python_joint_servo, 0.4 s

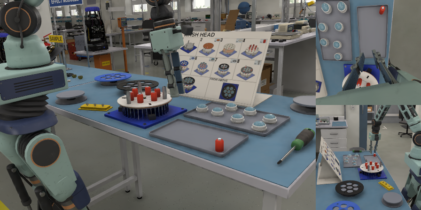R joints 33 29 -24 116 17 29 6, 304 -390 135, 5 -16 -99, -96 -28 0, 31. Torso joints 440. Base. Camera -380 -1000 371, 67 68 -30, 70 -71 -6
arm.servo_j([0.577, 0.509, -0.419, 2.018, 0.298, 0.514, 0.107])
arm.gripper.move(0.031)
torso.move(0.440)
base.move(0.000, 0.000, 0.000)

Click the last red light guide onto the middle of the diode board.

arm.servo_j([0.604, 0.721, -0.596, 1.730, 0.414, 0.692, 0.436])
